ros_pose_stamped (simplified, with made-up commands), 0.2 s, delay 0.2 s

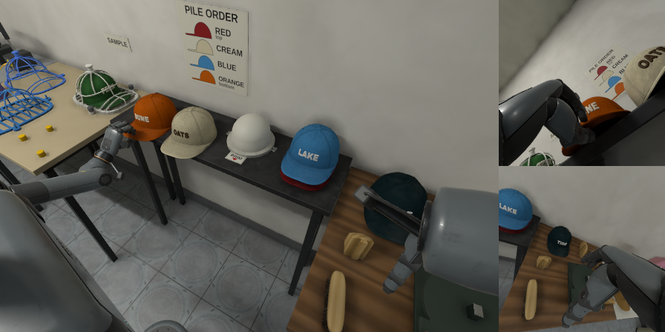R 455 -376 284, 0 1 -100, 97 -25 0, 96, tips 17 -13 122, 29 106 123, 6 107 125, -18 107 121. L 510 564 40, 94 26 -21, -22 -1 -98, 9, tips 16 -12 124, 23 -37 107, 6 -38 105, -12 -36 101. Base. Camera 156 -299 656, 55 45 -70, 64 -77 1
right_pose: {position: {x: 0.4549, y: -0.3763, z: 0.2838}, orientation: {x: -0.791, y: -0.612, z: -0.002, w: 0.003}}
right_gripper: {position: 0.0960}
right_thumb: {thumb_x: 0.0169, thumb_y: -0.0127, thumb_z: 0.1219}
right_index: {index_x: 0.0291, index_y: 0.1060, index_z: 0.1235}
right_middle: {middle_x: 0.0056, middle_y: 0.1070, middle_z: 0.1246}
right_ring: {ring_x: -0.0180, ring_y: 0.1068, ring_z: 0.1211}
left_pose: {position: {x: 0.5100, y: 0.5643, z: 0.0400}, orientation: {x: -0.608, y: 0.487, z: -0.368, w: 0.507}}
left_gripper: {position: 0.0094}
left_thumb: {thumb_x: 0.0164, thumb_y: -0.0116, thumb_z: 0.1238}
left_index: {index_x: 0.0230, index_y: -0.0367, index_z: 0.1068}
left_middle: {middle_x: 0.0056, middle_y: -0.0384, middle_z: 0.1047}
left_ring: {ring_x: -0.0120, ring_y: -0.0364, ring_z: 0.1012}
base: {forward: 0.0000, left: 0.0000, turn_left: 0.000}

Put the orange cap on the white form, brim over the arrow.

right_pose: {position: {x: 0.4552, y: -0.3759, z: 0.2837}, orientation: {x: -0.791, y: -0.612, z: -0.001, w: 0.003}}
left_pose: {position: {x: 0.5093, y: 0.5633, z: 0.0420}, orientation: {x: -0.577, y: 0.462, z: -0.400, w: 0.542}}
left_gripper: {position: 0.0097}
left_thumb: {thumb_x: 0.0162, thumb_y: -0.0113, thumb_z: 0.1238}
left_index: {index_x: 0.0228, index_y: -0.0366, index_z: 0.1067}
left_ring: {ring_x: -0.0120, ring_y: -0.0359, ring_z: 0.1016}
base: {forward: 0.0001, left: 0.0000, turn_left: 0.000}
